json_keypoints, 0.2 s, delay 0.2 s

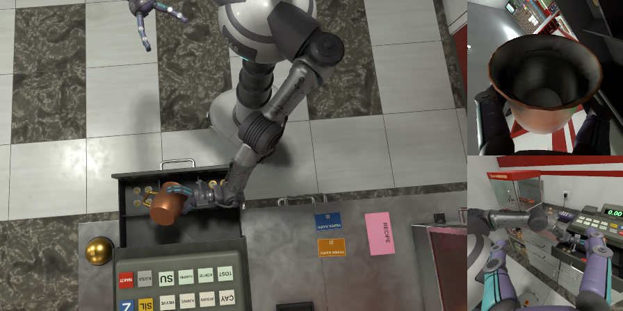R 252 -90 411, 16 97 -18, 99 -15 5, 83, tips 0 -50 96, 8 49 97, -8 49 97. L 534 114 135, 75 -66 9, 52 50 -69, 68, tips 0 39 97, 8 -40 97, -8 -41 97. Camera 443 260 1039, -13 -11 -99, -65 76 0
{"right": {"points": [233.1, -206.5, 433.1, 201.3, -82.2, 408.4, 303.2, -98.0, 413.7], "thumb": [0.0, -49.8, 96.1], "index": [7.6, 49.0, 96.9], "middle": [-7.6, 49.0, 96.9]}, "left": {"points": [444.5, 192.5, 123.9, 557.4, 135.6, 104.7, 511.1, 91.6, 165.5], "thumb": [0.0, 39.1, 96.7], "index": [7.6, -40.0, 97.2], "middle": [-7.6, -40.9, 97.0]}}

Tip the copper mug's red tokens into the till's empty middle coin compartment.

{"right": {"points": [232.9, -206.4, 433.2, 201.1, -82.1, 408.4, 303.0, -97.9, 413.8]}, "left": {"points": [444.9, 193.0, 125.4, 553.6, 131.7, 112.0, 514.5, 95.2, 162.0], "thumb": [0.0, 1.6, 89.8], "index": [7.6, -7.6, 94.2], "middle": [-7.6, -7.3, 94.0]}}
